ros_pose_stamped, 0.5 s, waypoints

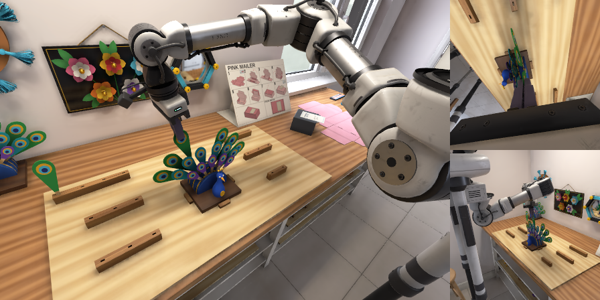R 670 163 223, 1 -24 -97, 100 -1 1, 1. Base. Camera 235 367 527, 61 -52 -59, -60 -80 8
pose: {position: {x: 0.6696, y: 0.1632, z: 0.2232}, orientation: {x: 0.704, y: 0.699, z: -0.082, w: 0.091}}
gripper: {position: 0.0011}
base: {forward: 0.0000, left: 0.0000, turn_left: 0.000}

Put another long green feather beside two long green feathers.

pose: {position: {x: 0.6629, y: 0.1525, z: 0.2204}, orientation: {x: 0.703, y: 0.700, z: -0.088, w: 0.095}}
gripper: {position: 0.0000}
base: {forward: -0.0002, left: -0.0001, turn_left: 0.000}
